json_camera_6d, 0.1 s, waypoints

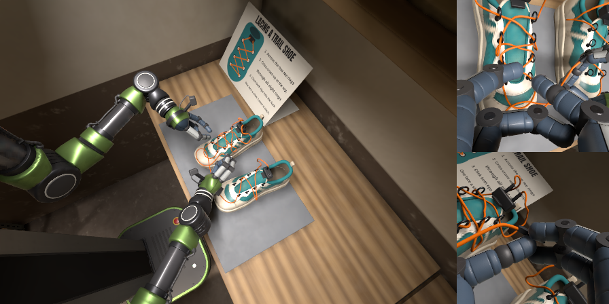R 6 12 709, 56 -81 16, 34 5 -94, 0, tips 0 -6 128, 12 5 131, -12 3 129. L -75 -59 725, 70 41 59, 21 67 -72, 0, tips 0 7 145, 12 -17 147, -12 22 98. Base. Camera 800, 0 -41 -91
{"right": {"position": [0.006, 0.012, 0.709], "rotation": [-0.754, -0.583, -0.302, 0.339, 0.049, -0.940], "gripper": 0.000, "thumb": [0.000, -0.006, 0.128], "index": [0.012, 0.005, 0.131], "middle": [-0.012, 0.003, 0.129]}, "left": {"position": [-0.075, -0.059, 0.725], "rotation": [0.685, -0.621, -0.381, 0.206, 0.667, -0.716], "gripper": 0.000, "thumb": [0.000, 0.007, 0.145], "index": [0.012, -0.017, 0.147], "middle": [-0.012, 0.022, 0.098]}, "base": [0.000, 0.000, 0.000]}

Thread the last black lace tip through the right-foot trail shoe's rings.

{"right": {"position": [0.013, 0.043, 0.717], "rotation": [-0.717, -0.618, -0.323, 0.350, 0.083, -0.933], "gripper": 0.000, "thumb": [0.000, -0.002, 0.126], "index": [0.012, 0.000, 0.128], "middle": [-0.012, 0.000, 0.127]}, "left": {"position": [-0.058, -0.001, 0.723], "rotation": [0.717, -0.546, -0.434, 0.016, 0.635, -0.772], "gripper": 0.000, "thumb": [0.000, 0.007, 0.145], "index": [0.012, -0.018, 0.147], "middle": [-0.012, 0.021, 0.098]}, "base": [0.000, -0.001, 0.000]}
